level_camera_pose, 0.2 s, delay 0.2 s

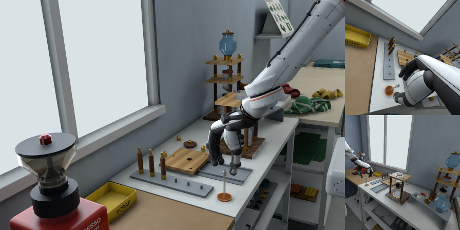R 143 469 917, 0 100 1, -47 -1 88, 54, tips 22 28 177, 34 103 178, 9 103 178, -14 57 94, -30 55 85. Base. Camera 593, -1 31 95, 100 5 0
R536617479500600501453499588054t500500500i500500500m500500500r500500500l500500500 B500500500

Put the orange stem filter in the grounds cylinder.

R536619479500600501453499588039t499508500i500492500m500492500
